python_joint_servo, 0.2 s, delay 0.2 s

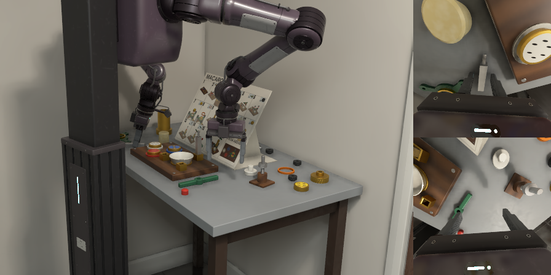R joints 73 55 -123 127 -54 -35 125, 243 -200 92, 0 1 -100, 46 -89 0, 94. L joints 68 49 -121 100 -61 -22 94, 288 298 21, -18 20 -96, -74 -67 0, 38. Torso joints 815. Base. Camera -944 -1235 630, 70 66 -29, 69 -72 2
right.servo_j([1.273, 0.968, -2.154, 2.217, -0.935, -0.611, 2.182])
right.gripper.move(0.094)
left.servo_j([1.180, 0.861, -2.106, 1.746, -1.066, -0.377, 1.641])
left.gripper.move(0.038)
torso.move(0.815)
base.move(0.000, 0.000, 0.000)

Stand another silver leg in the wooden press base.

right.servo_j([1.272, 0.969, -2.154, 2.219, -0.935, -0.614, 2.183])
left.servo_j([1.146, 0.601, -2.083, 1.516, -1.312, -0.255, 1.767])
